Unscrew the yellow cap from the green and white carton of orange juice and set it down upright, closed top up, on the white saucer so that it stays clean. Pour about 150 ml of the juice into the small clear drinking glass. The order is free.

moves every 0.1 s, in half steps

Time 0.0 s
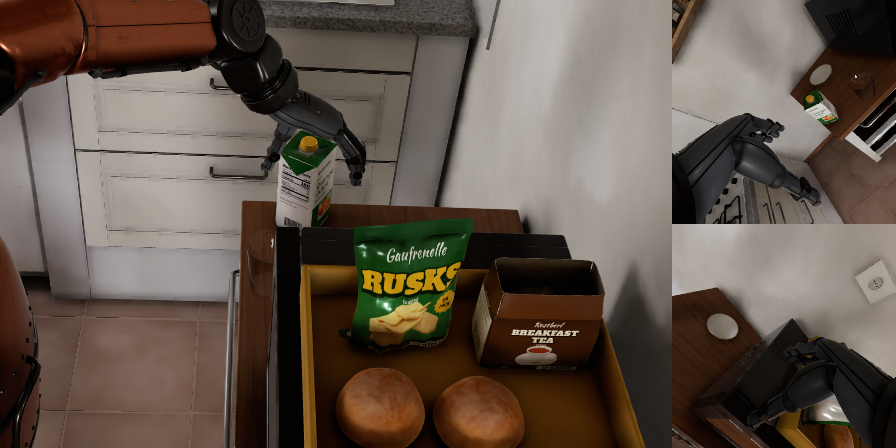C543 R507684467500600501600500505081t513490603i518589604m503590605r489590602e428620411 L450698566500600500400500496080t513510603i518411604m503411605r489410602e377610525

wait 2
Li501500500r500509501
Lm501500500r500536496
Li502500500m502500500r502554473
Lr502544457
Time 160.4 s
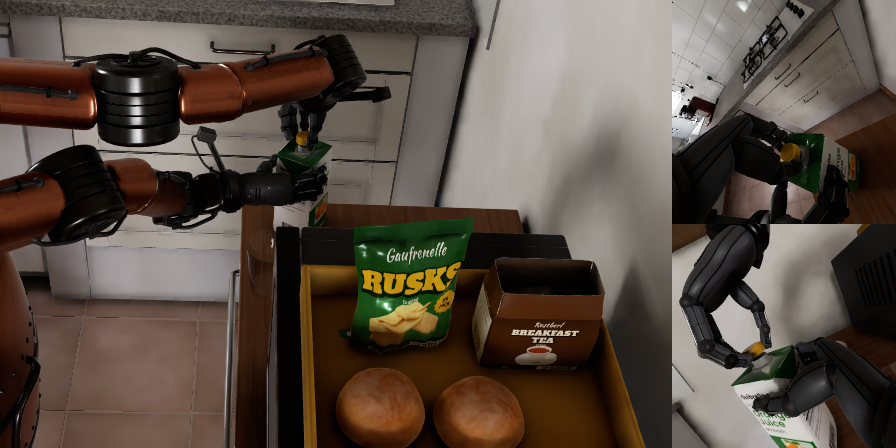C543 R506750545551519584586489450059t516504605i517575605m503575605r490575602e439699464 L508737548501600495538495408020t513476604i518443605m503444605r489448602e456675480

hold
hold
L500490500
L499480502500502500500
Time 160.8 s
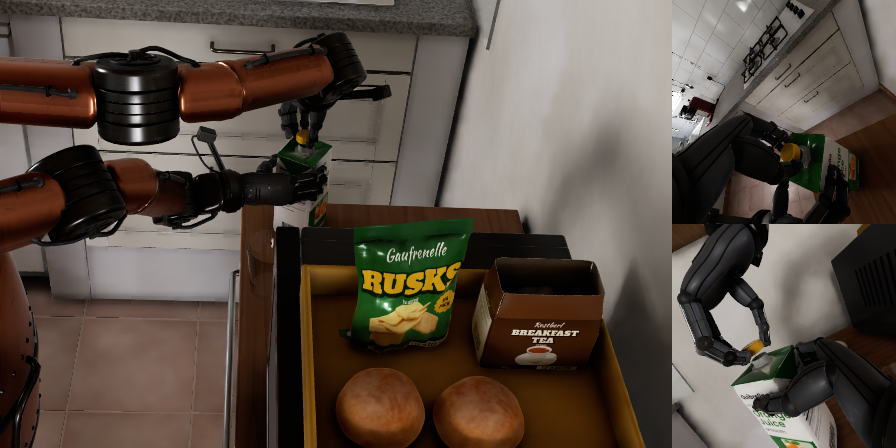C543 R506750545551519584586489450059t516504605i517575605m503575605r490575602e439699464 L508735547501600495538495408020t513476604i518443605m503444605r489448602e456674480

L501470503501508498500
L501462503503514499500
L500458504503524499500
L501458507502532501500
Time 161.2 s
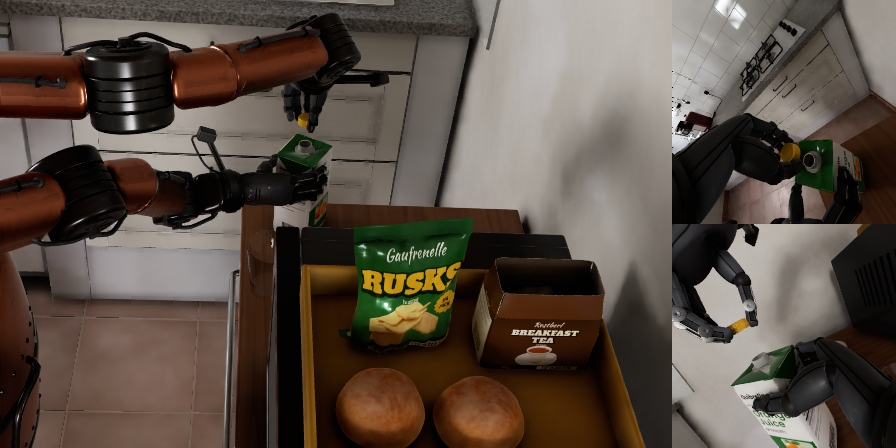C543 R506750545551519584586489450059t516504605i517575605m503575605r490575602e439699464 L508727548501600496525496403020t513476604i518443605m503444605r489448602e454669477

L501458507502536501500
L501460507504538500500
L501462507504538500500
L501462507503538499500
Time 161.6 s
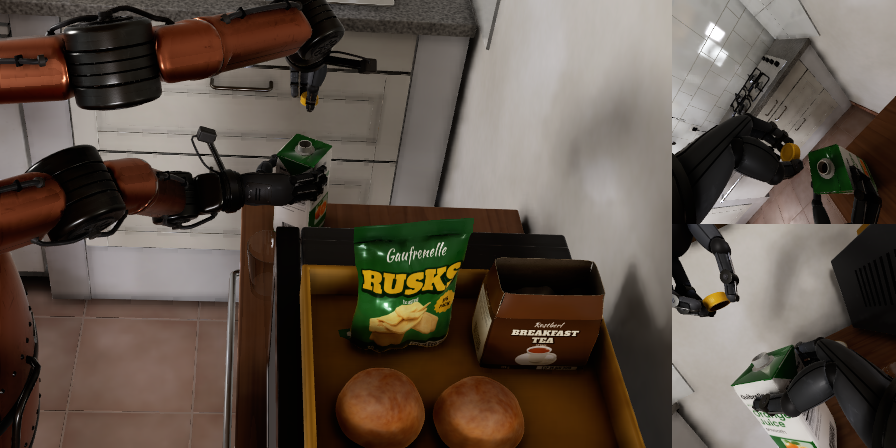C543 R506750545551519584586489450059t516504605i517575605m503575605r490575602e439699464 L508719550500600499497498400020t513476604i518443605m503444605r489448602e451659474

R498498504 L501466507503538499500
R498492504 L501472507503538499500
R496482503 L502480505503536499500
R496470500504502502500 L500486504500536500500
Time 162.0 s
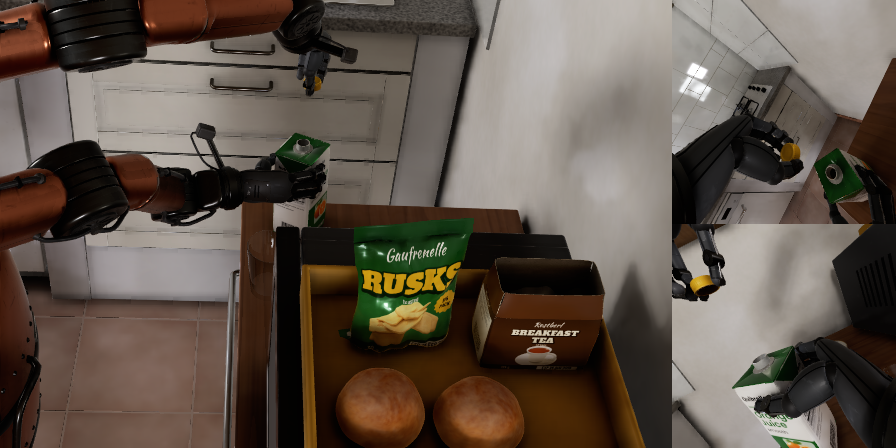C543 R506748545550520584586490450059t513504604i516575605m502575605r490575602e439697464 L508714552500600500469500405020t513476604i518443605m503444605r489448602e446648476

R491456495506504505500 L498492504500538500500
R482454491510506512500t504543490r501494499 L498494504501538498500
R472456488514508516500 L496494503501538498500t500488497i499509497m501505498
R465460485519510521500t506543490m500485498 L498494504500538500500
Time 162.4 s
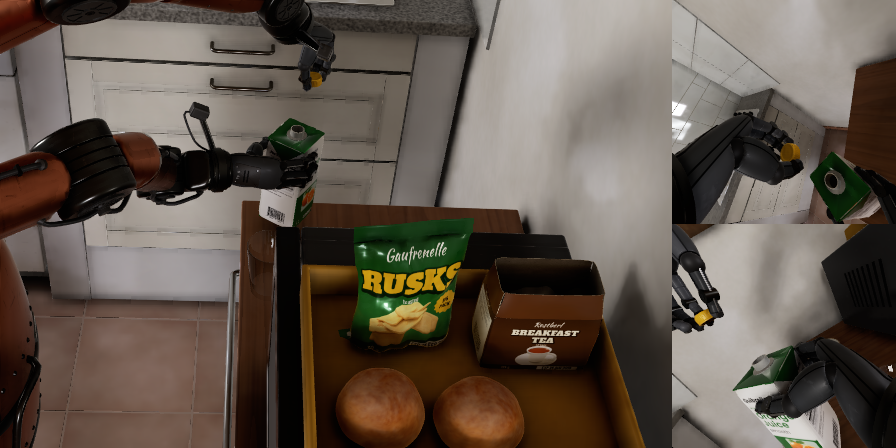C543 R501740543553518583584503446059t512504604i516575605m502575605r490575602e442687462 L508713552500600500443500418020t512477604i518444605m503444605r489448602e441637484

R459468479520512523500t506546488i501474497r501492500 L498496504500538500500
R457478469521512524500t507548486i500473496m501484497 L498496504498538499500
R456488458523512525500 L497496501498538499500
R459498448522512527500 L499494502500538500500t502486496i499507498
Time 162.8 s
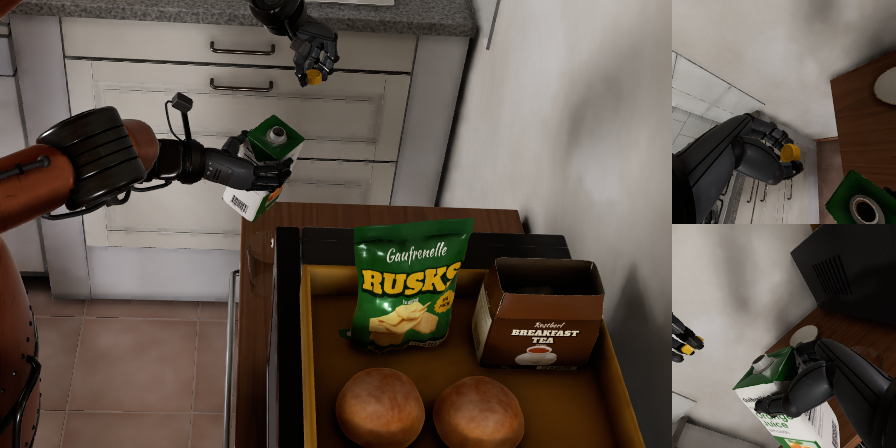C543 R492736536557516581576527441059t513504605i516575605m502575605r490575602e446679456 L508713553500600500422500437020t512477604i518444605m504444605r489448602e435628498

R462506438520512526500 L499496502500538500500
R465512433521512524500 L498496504501538498500
R470514440521510524500 L498494504501538498500
R477512448521508524500 L498494504500538500500
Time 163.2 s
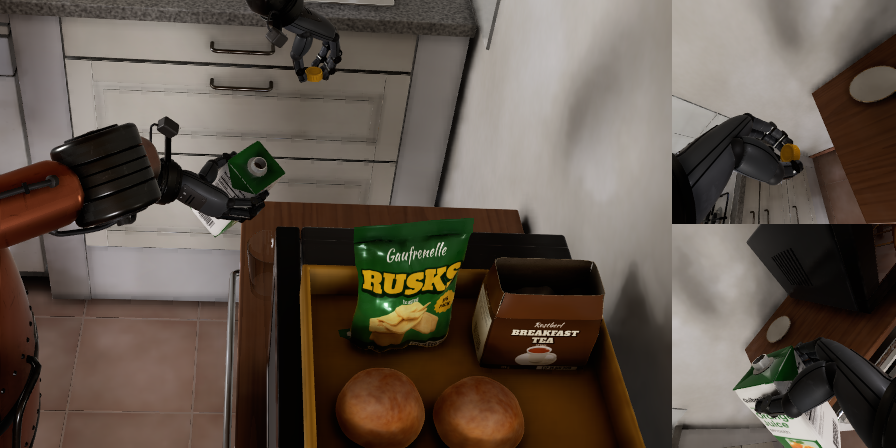C543 R485739522561515578564549441059t512504604i516575605m502575605r490575602e452675446 L508712554500600500408500462020t512477604i517444605m504444605r489448602e428625514

R486508461521506524500t508548486 L498494504498538499500
R493504474521504524500t509547487i501474497 L498494504498538499500
R501500485520502523500t509546488m500485498r500493500 L498496504500538500500
R505498491519500521500 L498496504501538498500
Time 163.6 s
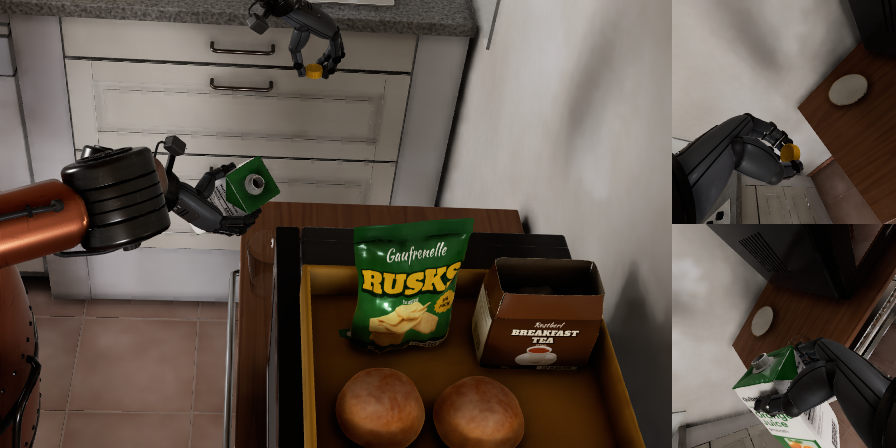C543 R485740517561514578553567447059t514504605i517575605m502575605r490576602e456675437 L508712555500600500401500490020t512477604i517444605m504444605r489448602e423626527

R505498494517500520500t507544488i500475497 L498496504501538498500
R503498495514500516500 L498496504500538500500t503487496e498518530
R502498496512500513500 L499496502500536500500
R501498498509498509500 L499496502498532499500
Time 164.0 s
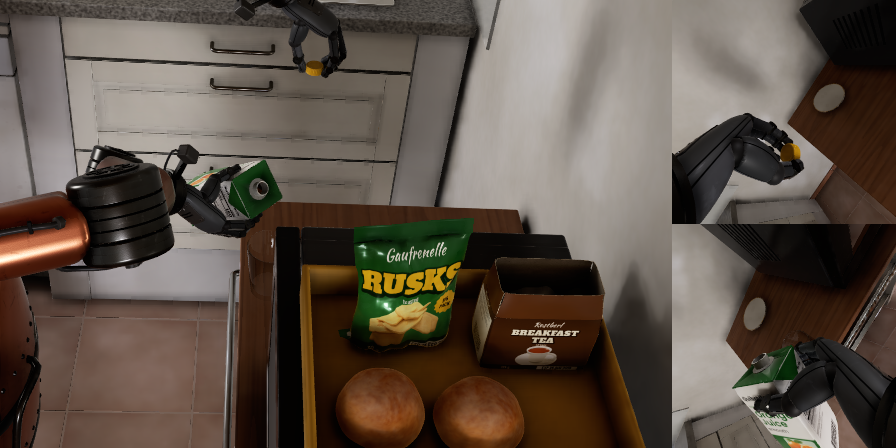C543 R486741517559513580545576454059t514504605i517575605m502575605r490576602e458676432 L508711556500600500401500517020t513477604i517443605m504444605r489448602e422630534

L497498501498522499500
R498496499504500502500 L497500501500514500500
hold
L498498499500502500500
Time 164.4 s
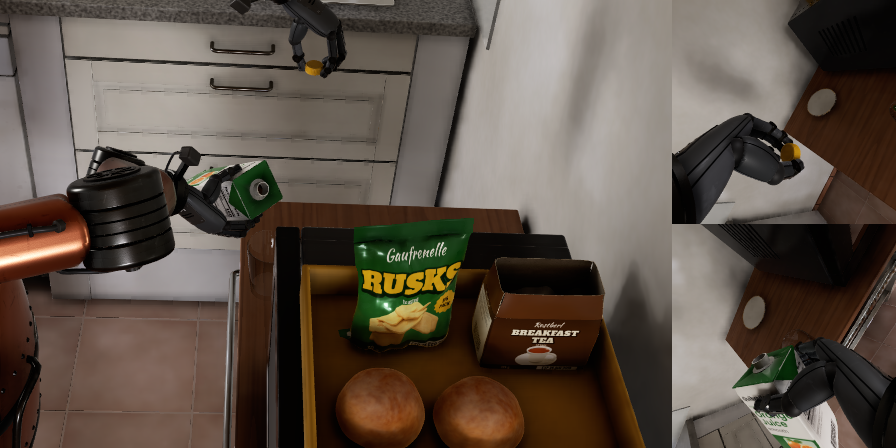C543 R486741517559513580545577455059t514504605i517575605m502575605r490576602e458676431 L508711556500600500403500526020t513477604i517443605m504444605r489448602e422632537

Rt508544488
hold
hold
Lt500487497
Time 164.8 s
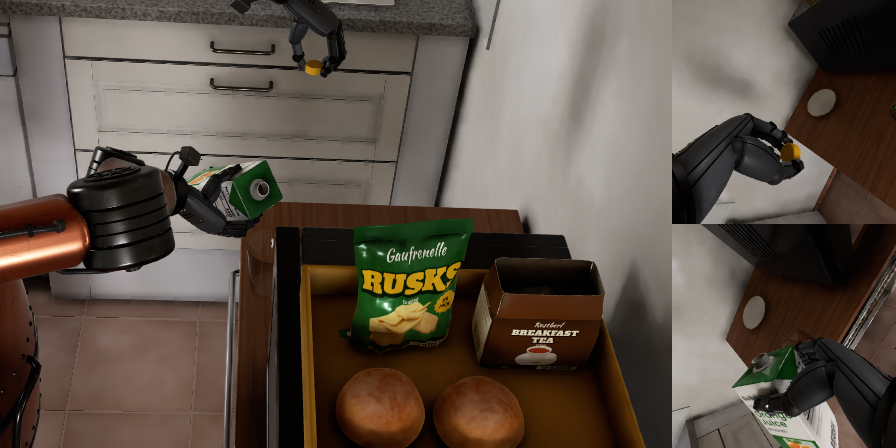C543 R486741517559513580545577455059t515504605i517576605m502575605r490576602e458676431 L508711556500600500404500526020t513477604i517443605m504444605r489448602e422632537

hold
L497498496
hold
hold
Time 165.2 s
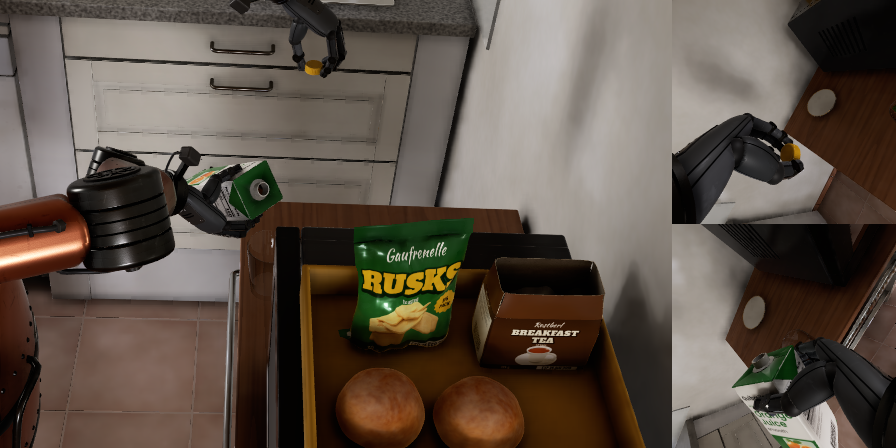C543 R486741517559513580545577455059t515504605i517576605m502575605r490576602e458676431 L508711556500600500403500526020t513477604i517443605m504444605r489448602e422632537

L498498499
hold
R498496499504500505500
R499498497512500513500
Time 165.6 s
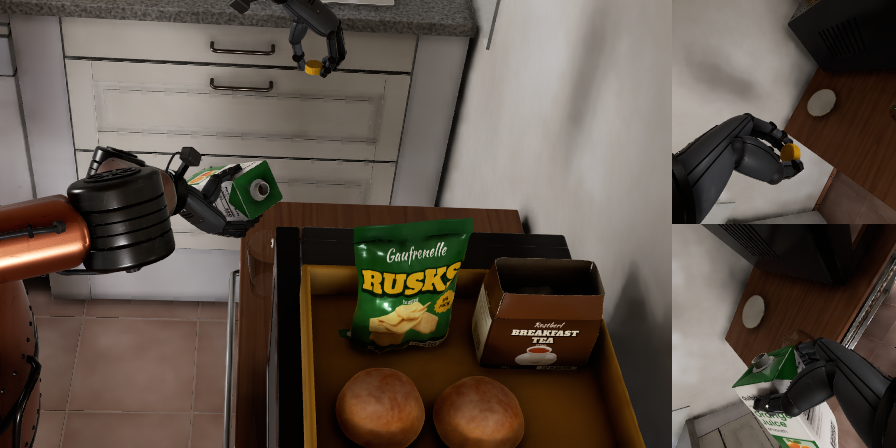C543 R486741517559513580543579456059t515504605i517576605m502575605r490576602e459676430 L508711556500600500403500526020t513477604i517443605m504444605r489448602e422632537

R500502496520500523500
R500508496524500528500
R499510497525500526500
R497506501516500517500
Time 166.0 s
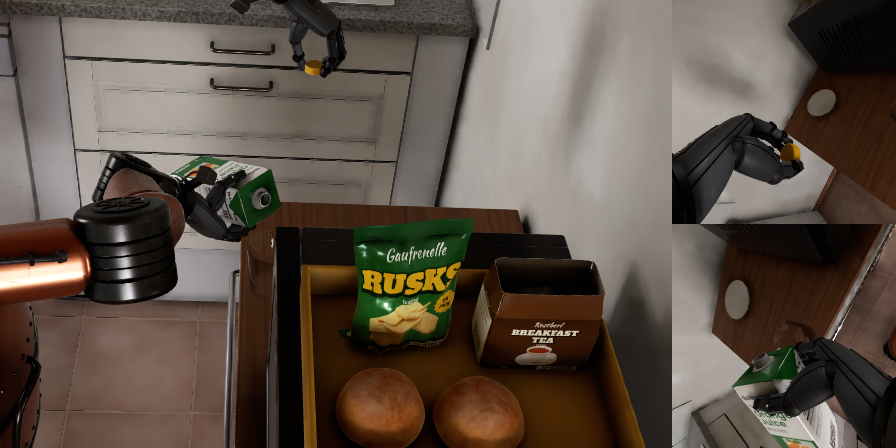C543 R486743516557510582528591469059t516504605i517576605m502575605r490576602e461679423 L508711556500600500403500526020t513477604i517443605m504444605r489448602e422632537

R497500501t501547485i500470495m502481497
hold
hold
Rt506546486m501480497r499493500
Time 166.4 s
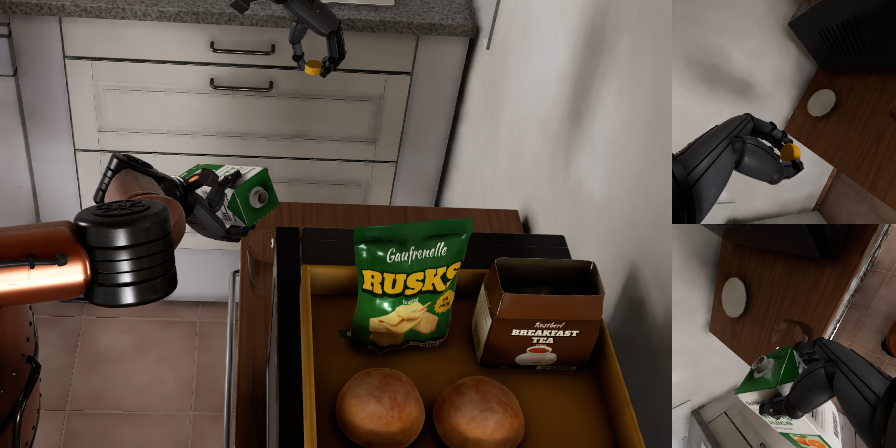C543 R486743516557510582528591469058t507504604i517575605m503576605r491578602e461680422 L508711556500600500403500526020t513477604i517443605m504444605r489448602e422632537

hold
Rt509545488r499493501
Rt509543489i499473496m500480497r499493501
Rt509541490i499474496r499494501
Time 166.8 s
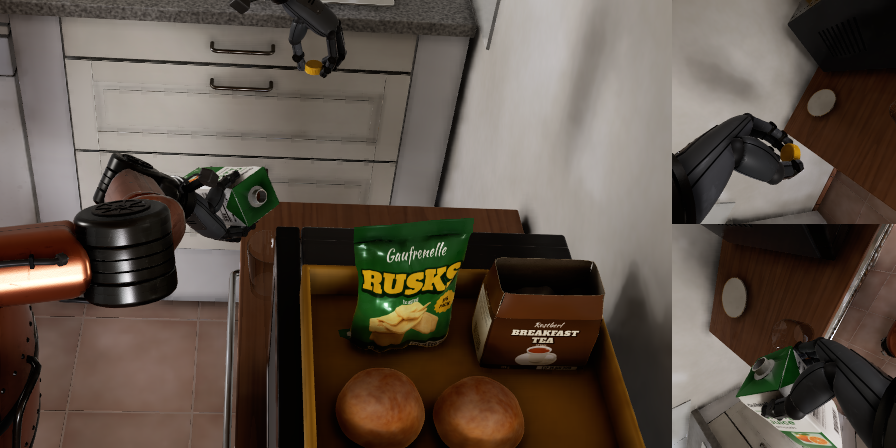C543 R486743516557510582528591469058t504505604i518575605m504577606r490579602e461680422 L508711556500600500403500526020t513477604i517443605m504444605r489448602e422632537

Rt510540491i499475497m500481497r499495500
Rt511538492
R498496499507500508500t511538492i499476497
R498494499513500514500
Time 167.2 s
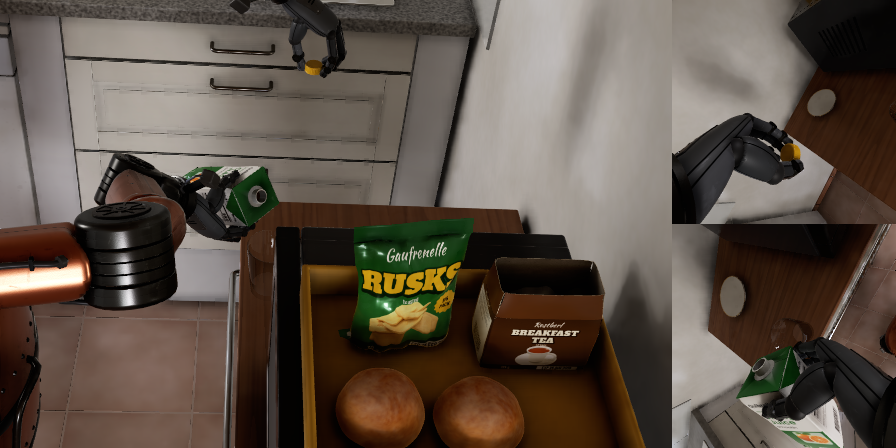C543 R486743516556510582525593472058t503505603i518575605m504577606r490580602e461680422 L508711556500600500403500526020t513477604i517443605m504444605r489448602e422632537

R498492499512500513500
hold
hold
Rt511539492i499475497
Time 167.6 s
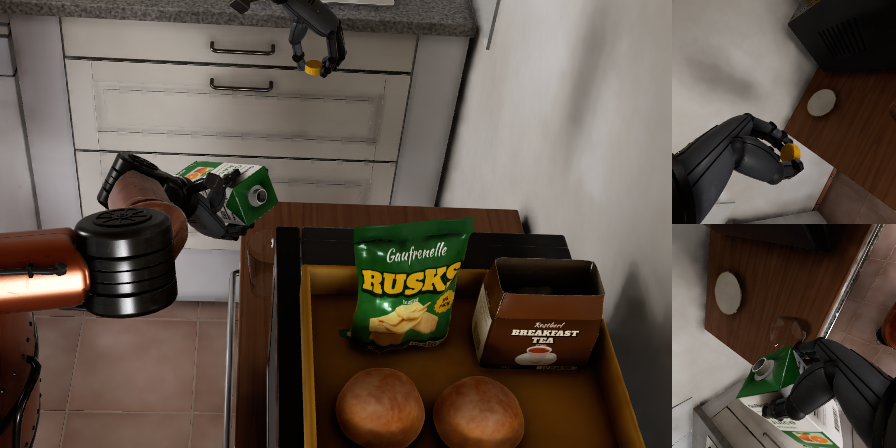C543 R486742516556510582522594474059t503505603i518575605m504577606r490580602e461680420 L508711556500600500403500526020t513477604i517443605m504444605r489448602e422632537

hold
hold
hold
R498496499507500508500
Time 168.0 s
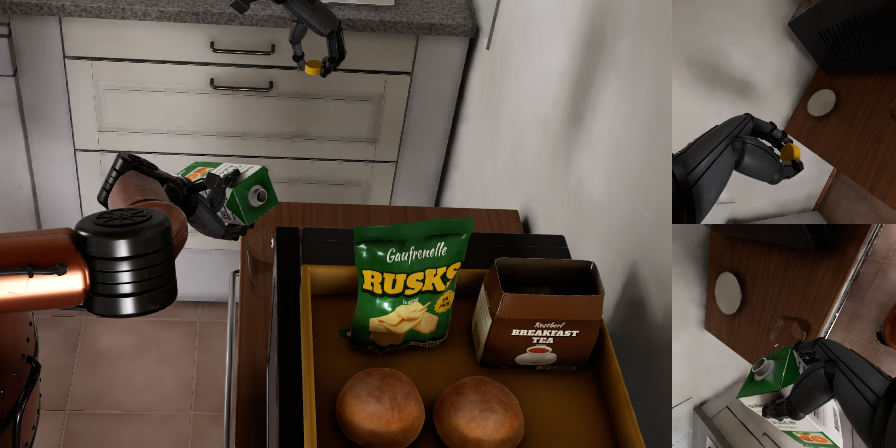C543 R486742516556509582522594475058t503505603i518574605m504577606r490580602e461680420 L508711556500600500403500526020t513477604i517443605m504444605r489448602e422632537

R498496499511500510500
R498496499507500508500
R498496499504500505500
hold
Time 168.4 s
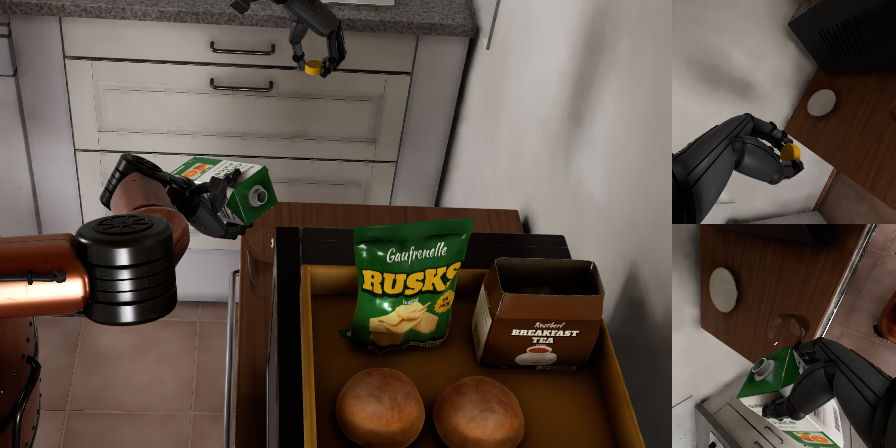C543 R486742516556509583518596478058t503505603i518574605m504577606r490580602e461681418 L508711556500600500403500526020t513477604i517443605m504444605r489448602e422632537

hold
hold
hold
hold
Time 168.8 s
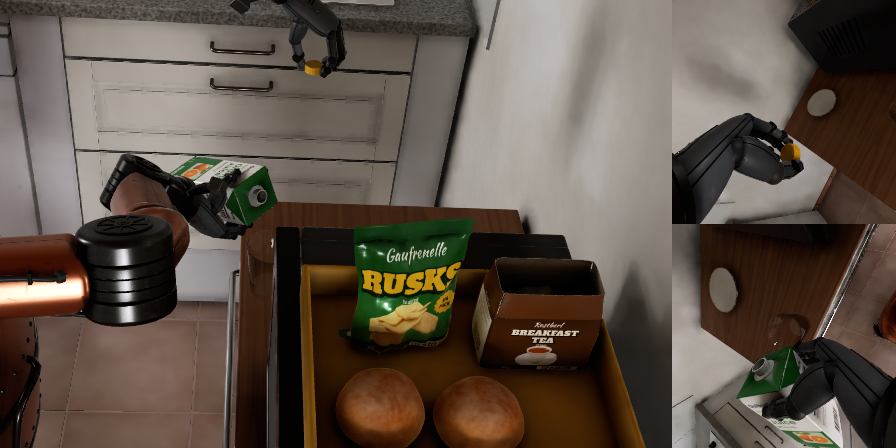C543 R486742516556509583518596478058t503505603i518574605m504577606r490580602e461681418 L508711556500600500403500526020t513477604i517443605m504444605r489448602e422632537

R498496499504500505500
R498496499507500508500
R498496499507500508500
hold
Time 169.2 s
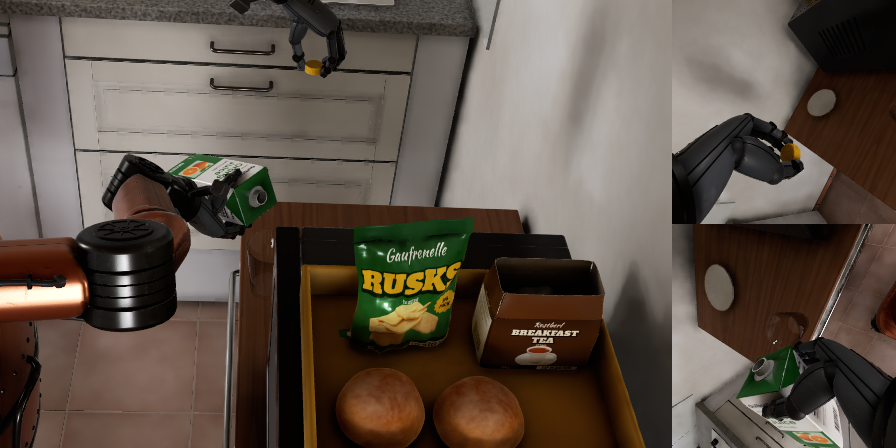C543 R485742516555508583515597481058t503505603i518574605m504577606r490580602e462682417 L508711556500600500403500526020t513477604i517443605m504444605r489448602e422632537

hold
hold
hold
hold
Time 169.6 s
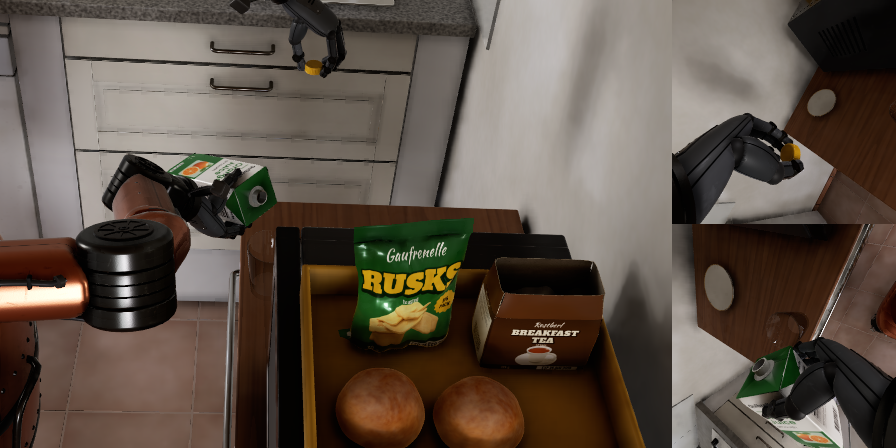C543 R485742516555508583515597481058t503505603i518574605m504577606r490580602e462682417 L508711556500600500403500526020t513477604i517443605m504444605r489448602e422632537

hold
R499496497506500505500
R499494497509500509500
hold
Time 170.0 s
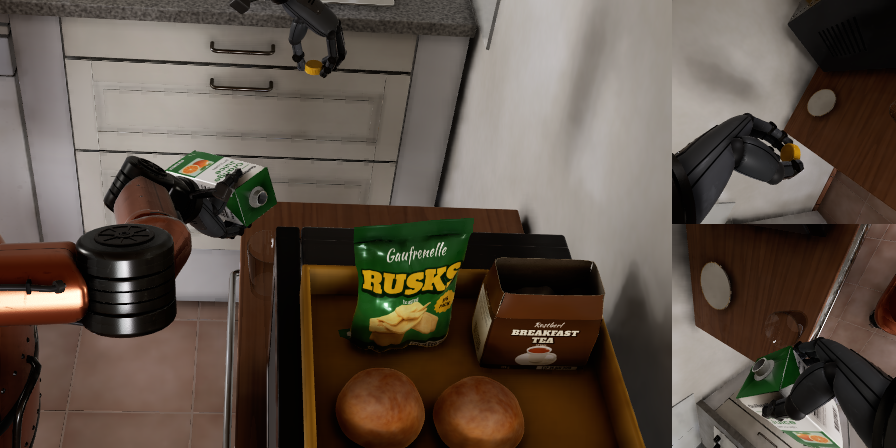C543 R486742516555508583512598483058t503505603i518574605m504577606r490580602e462682415 L508711556500600500403500526020t513477604i517443605m504444605r489448602e422632537

hold
hold
hold
hold
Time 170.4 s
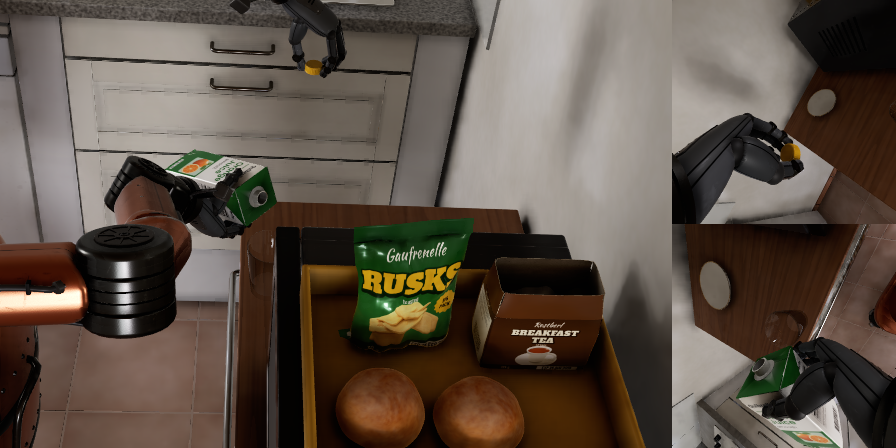C543 R486742516555508583512598483058t503505603i518574605m504577606r490580602e462682415 L508711556500600500403500526020t513477604i517443605m504444605r489448602e422632537

hold
hold
R500496500506500505500
R500496500509500509500
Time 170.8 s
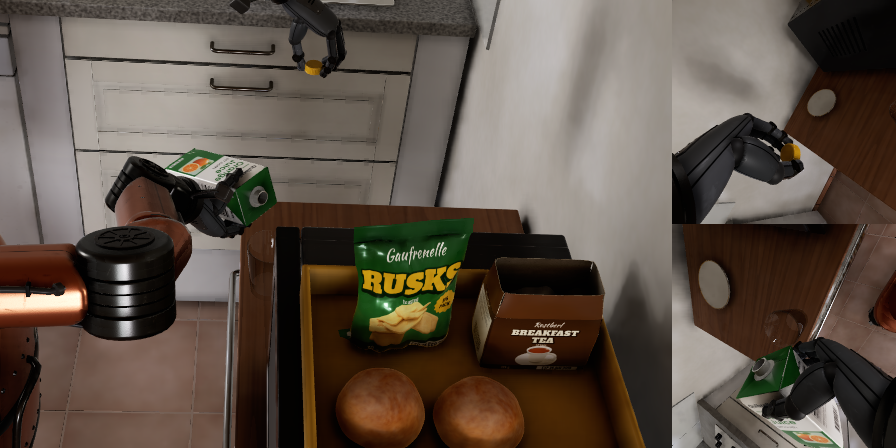C543 R486742516555507583510598485058t503505603i518574605m504577606r490580602e462683415 L508711556500600500403500526020t513477604i517443605m504444605r489448602e422632537

R498496499
hold
hold
hold
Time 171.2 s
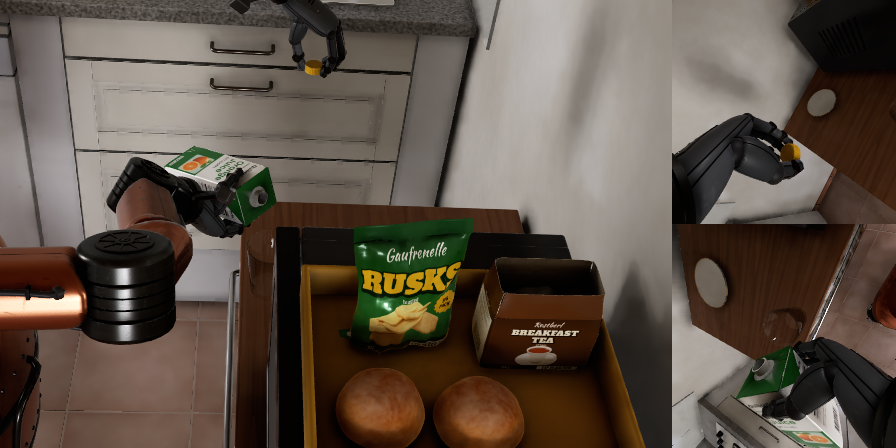C543 R486742516555507583509599486058t503505603i518574605m504577606r490580602e462683414 L508711556500600500403500526020t513477604i517443605m504444605r489448602e422632537

hold
hold
hold
R498498499505500507500
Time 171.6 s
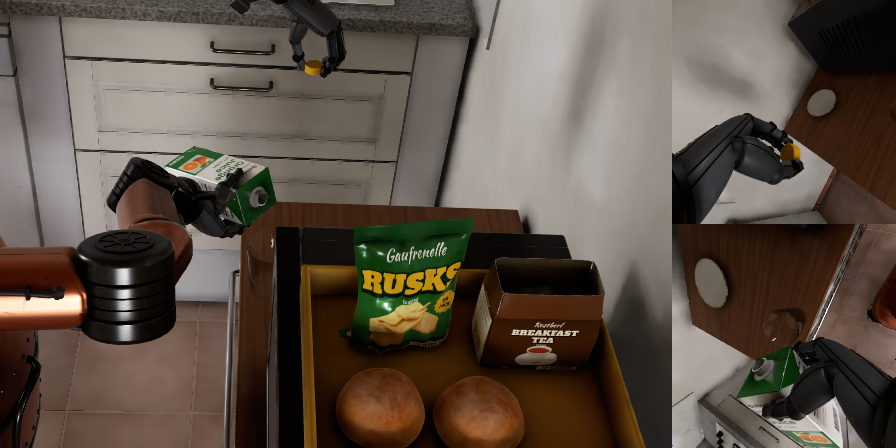C543 R486742516555507583508599486058t503505603i518574605m504577606r490580602e462683414 L508711556500600500403500526020t513477604i517443605m504444605r489448602e422632537

R498498499509500509500
hold
hold
hold
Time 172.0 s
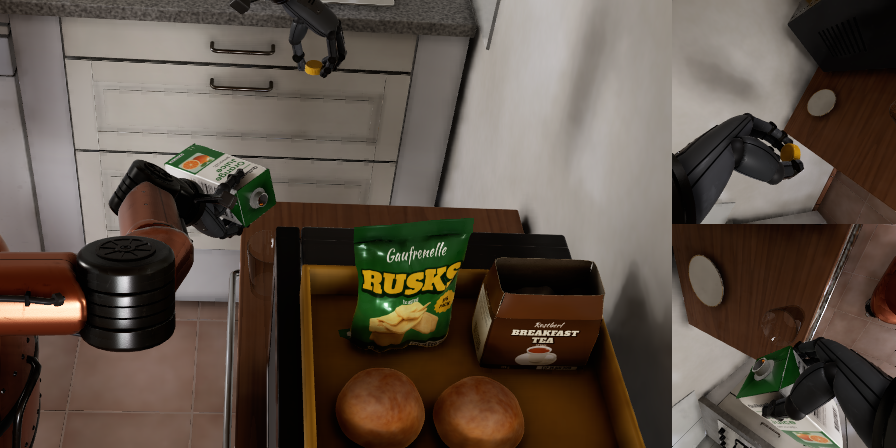C543 R486742516555506583505599489058t503505603i518574605m504577606r490580602e462684413 L508711556500600500404500526020t513477604i517443605m504444605r489448602e422632537

hold
hold
R500496500503500504500
hold
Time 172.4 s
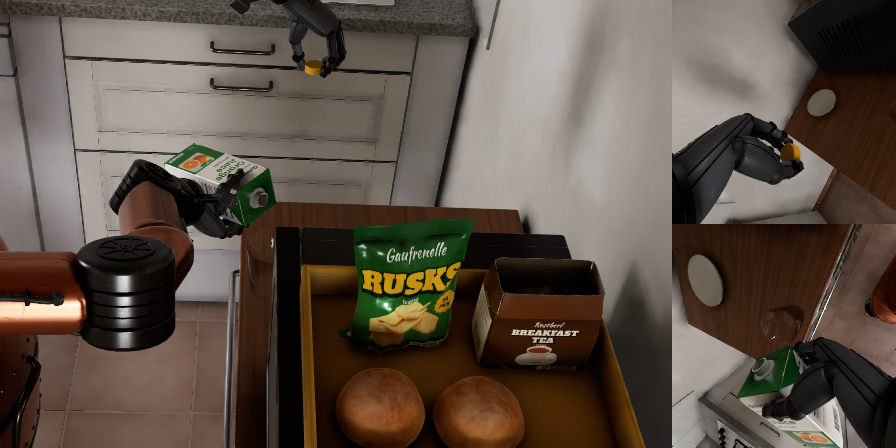C543 R486742516555506583505599489058t503505603i518574605m504577606r490580602e462684413 L508711556500600500403500526020t513477604i517443605m504444605r489448602e422632537

hold
hold
hold
hold
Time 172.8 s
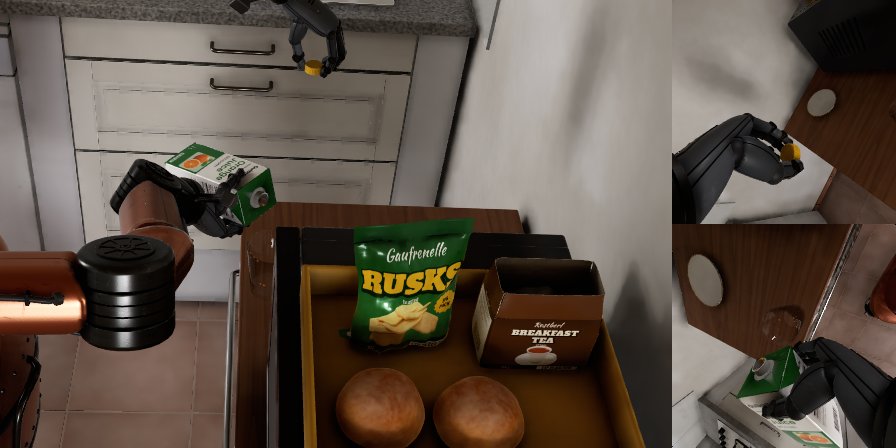C543 R486742516555506583505599489058t503505603i518574605m504577606r490580602e462684413 L508711556500600500403500526020t513477604i517443605m504444605r489448602e422632537

hold
hold
hold
hold
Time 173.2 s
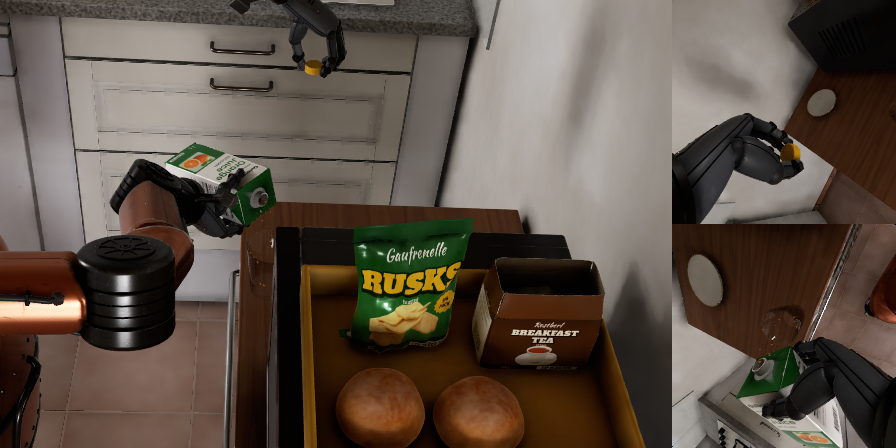C543 R486742516555506583505599489058t503505603i518574605m504577606r490580602e462684413 L508711556500600500403500526020t513477604i517443605m504444605r489448602e422632537

hold
hold
hold
hold
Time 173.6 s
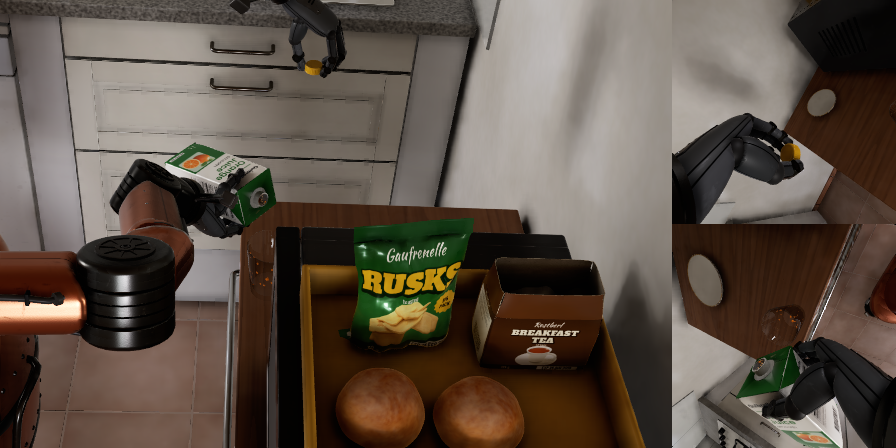C543 R486742516555506583505599489058t503505603i518574605m504577606r490580602e462684413 L508711556500600500403500526020t513477604i517443605m504444605r489448602e422632537

hold
hold
hold
hold
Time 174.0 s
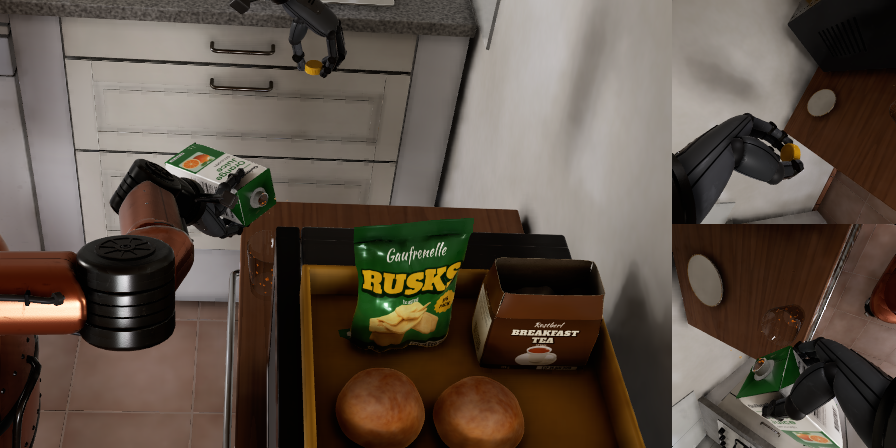C543 R486742516555506583505599489058t503505603i518574605m504577606r490580602e462684413 L508711556500600500403500526020t513477604i517443605m504444605r489448602e422632537

hold
hold
hold
hold
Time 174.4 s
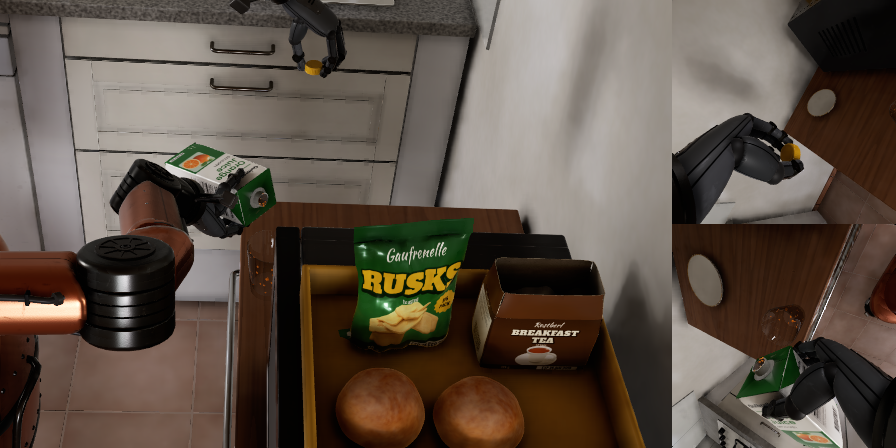C543 R486742516555506583505599489058t503505603i518574605m504577606r490580602e462684413 L508711556500600500403500526020t513477604i517443605m504444605r489448602e422632537

hold
hold
hold
hold
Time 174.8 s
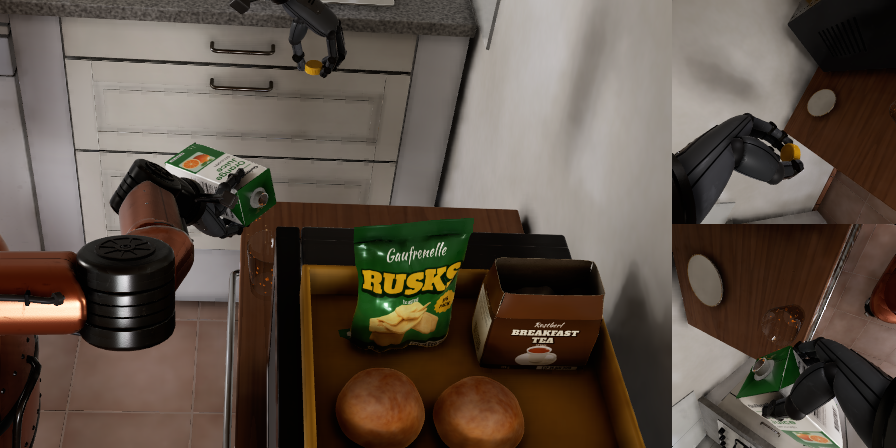C543 R486742516555506583505599489058t503505603i518574605m504577606r490580602e462684413 L508711556500600500403500526020t513477604i517443605m504444605r489448602e422632537

hold
hold
hold
hold
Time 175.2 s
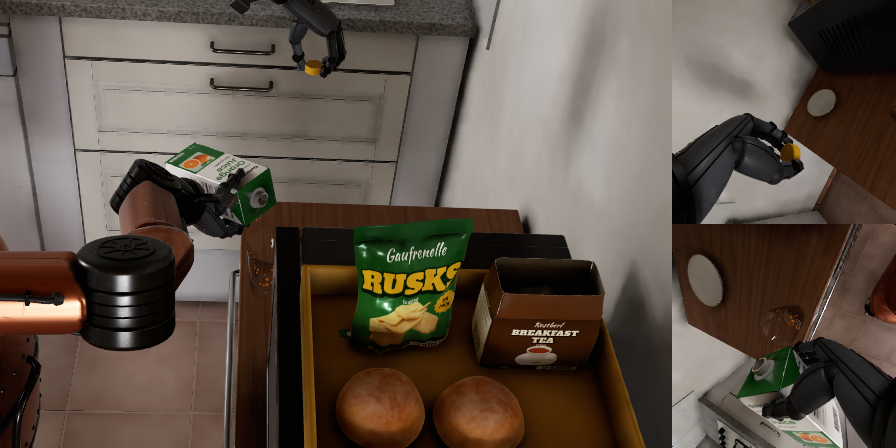C543 R486742516555506583505599489058t503505603i518574605m504577606r490580602e462684413 L508711556500600500403500526020t513477604i517443605m504444605r489448602e422632537

hold
hold
hold
hold
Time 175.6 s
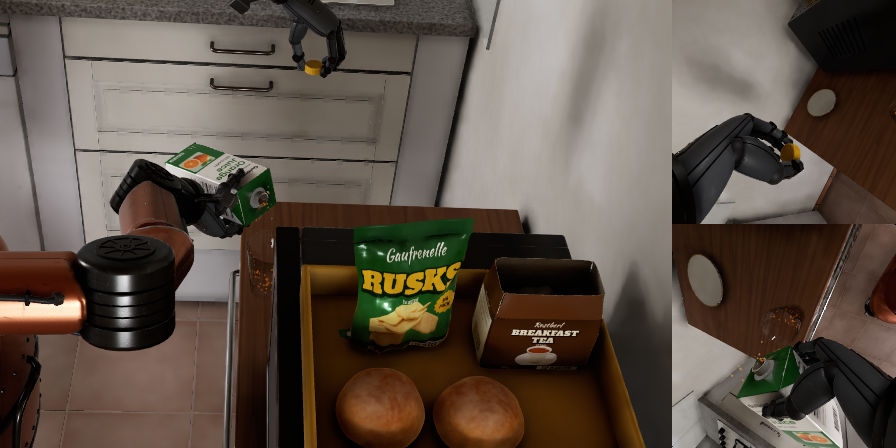C543 R486742516555506583505599489058t503505603i518574605m504577606r490580602e462684413 L508711556500600500403500526020t513477604i517443605m504444605r489448602e422632537

hold
hold
hold
hold
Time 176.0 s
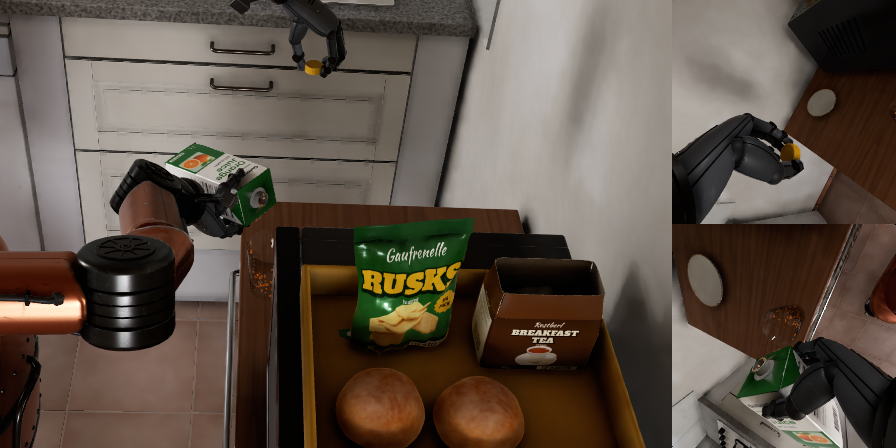C543 R486742516555506583505599489058t503505603i518574605m504577606r490580602e462684413 L508711556500600500403500526020t513477604i517443605m504444605r489448602e422632537

hold
hold
hold
R498510499504500505500
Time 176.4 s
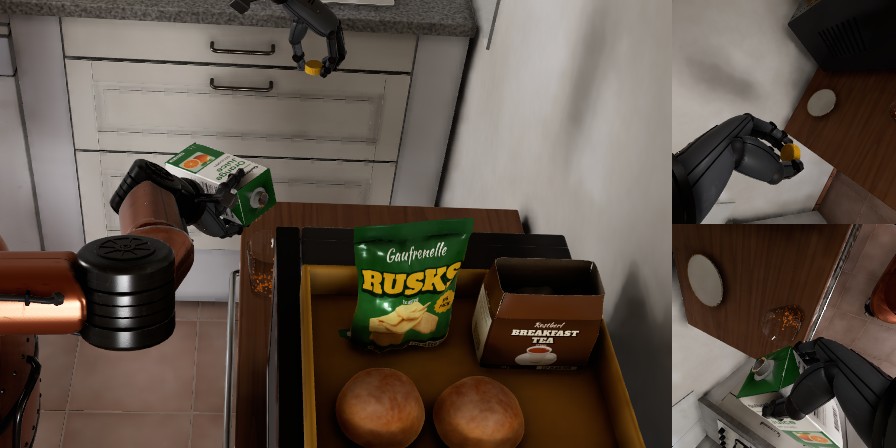C543 R486742516555506584505599489058t503505603i518574605m504577606r490580602e462684413 L508711556500600500403500526020t513477604i517443605m504444605r489448602e422632537

R498522499507500508500
R499516497507500508500
R499502497
hold
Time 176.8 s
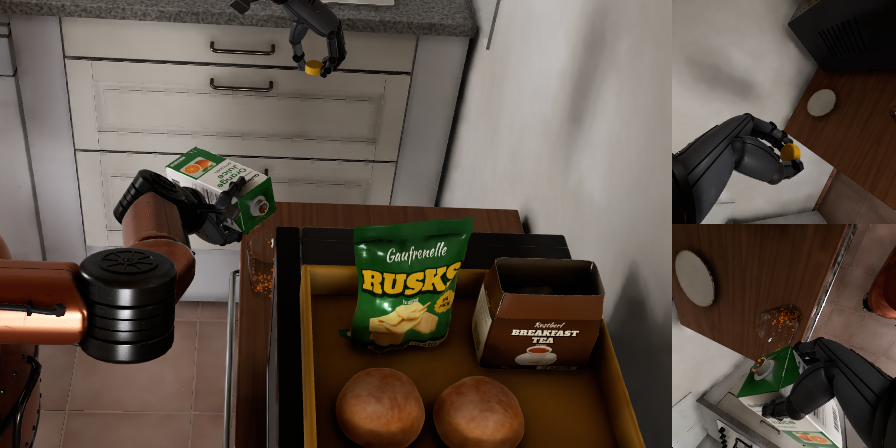C543 R486745516555506584501600492059t504505604i518575605m504577606r490580602e462687412 L508711556500600500403500526020t513477604i517443605m504444605r489448602e422632537

hold
hold
hold
hold
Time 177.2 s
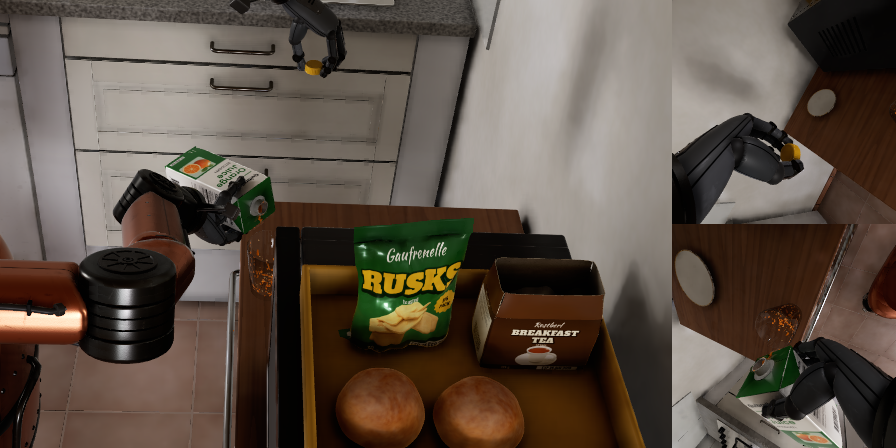C543 R486745516555506584501600492058t504505604i518575605m504577606r490580602e462687412 L508711556500600500403500526020t513477604i517443605m504444605r489448602e422632537

R498496499504500505500
R498498499507500508500
R498498499507500508500
hold
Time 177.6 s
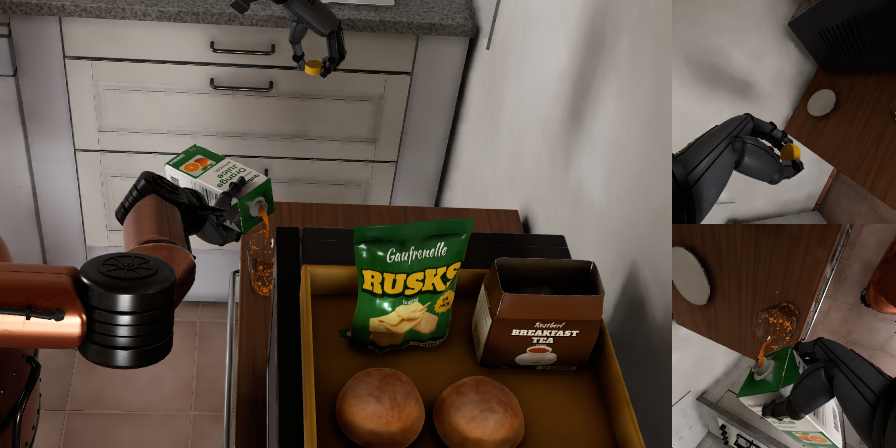C543 R486746516554505584498600495059t504505604i518575605m504577606r490580602e462688411 L508711556500600500403500526020t513477604i517443605m504444605r489448602e422632537

hold
hold
hold
hold
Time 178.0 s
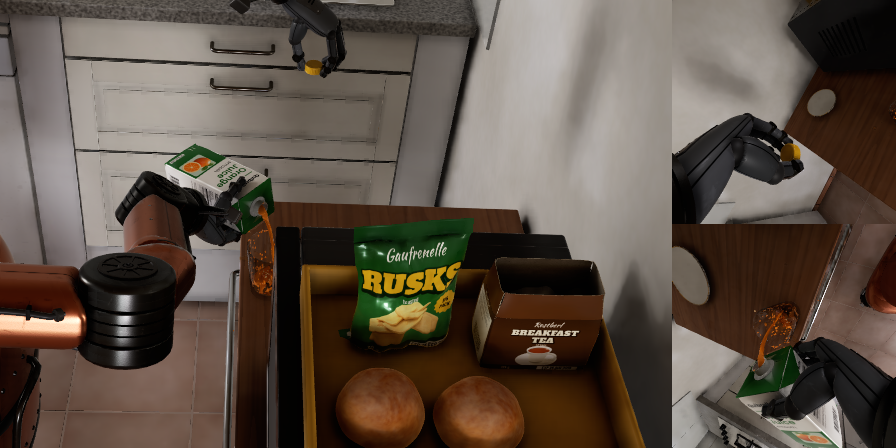C543 R486746516554506584498600495059t504505604i518575605m504577606r490580602e462688411 L508711556500600500403500526020t513477604i517443605m504444605r489448602e422632537

hold
R501496498504500505500 Lt501486496m501504499
R501498498508500506500
R498498499506500505500
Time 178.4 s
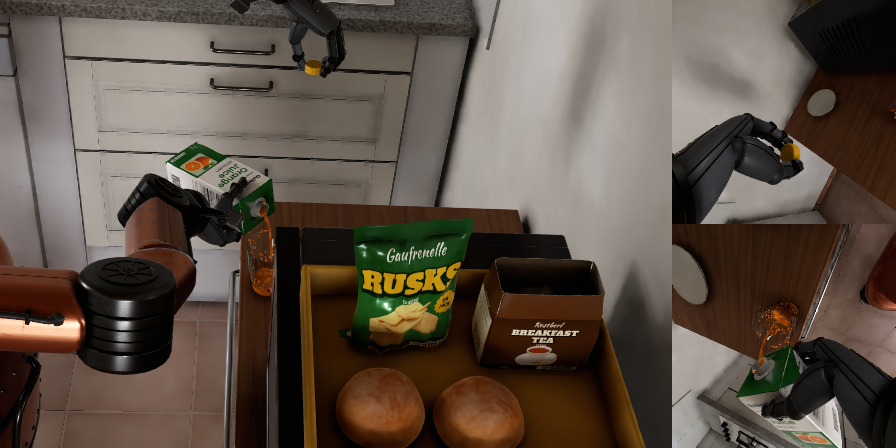C543 R486746516554505584496600497059t504505604i518575605m504577606r490580602e462689410 L508711556500600500403500526020t512477604i517443605m504443605r489448602e422632537

hold
Rt511542490i499473496m500480497r499493501
Rt511544489i499472496m500479497
hold
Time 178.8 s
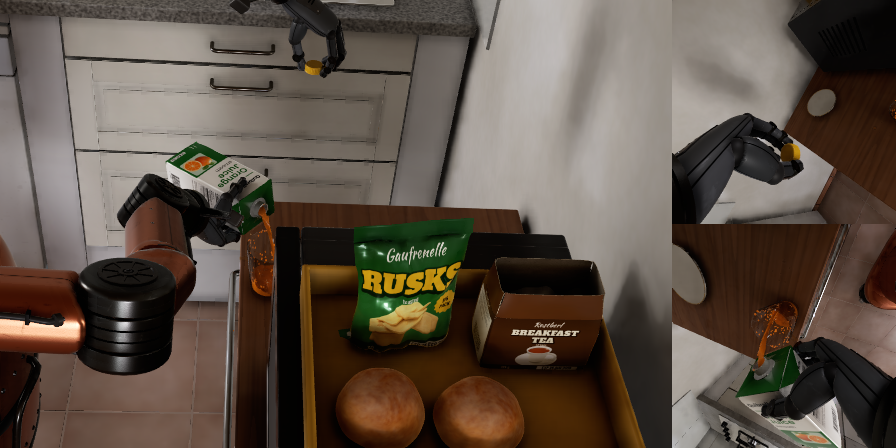C543 R486746516554505584496600497058t504505604i519574605m504577606r490580602e462689410 L508711556500600500403500526020t512477604i517443605m504443605r489448602e422632537

Rt511543489i499473496r499494501
Rt511542490m499480497
hold
Rt510541491i498474497r499495500
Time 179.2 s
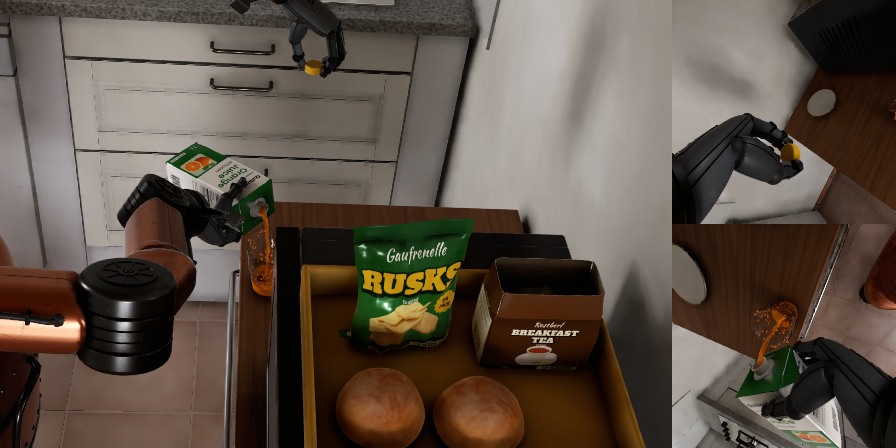C543 R486746516554505584496600497058t504505604i519574605m504577606r490580602e462689410 L508711556500600500403500526020t512477604i517443605m504443605r489448602e422632537

hold
hold
R501496498504500505500
R501498498507500508500
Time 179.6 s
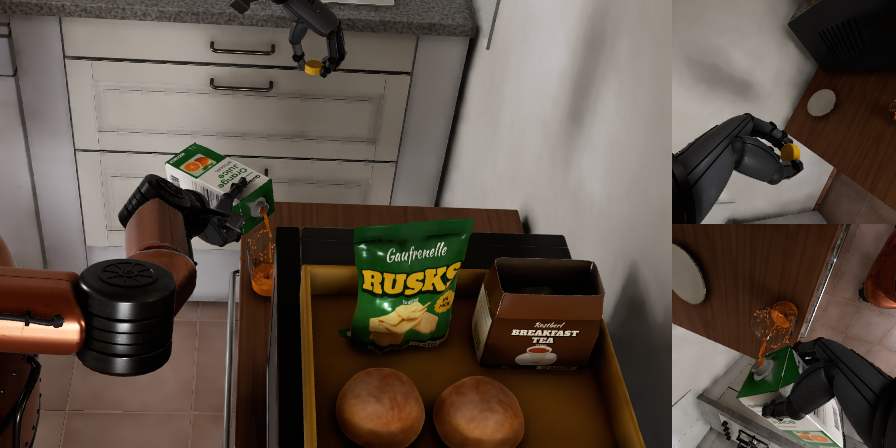C543 R486746516554505584494600498058t504505604i519574605m504577606r490580602e462689409 L508711556500600500403500526020t512477604i517443605m504443605r489448602e422632537

R498498499507500508500t511542490i498474496
hold
R498496499
Lt503486496
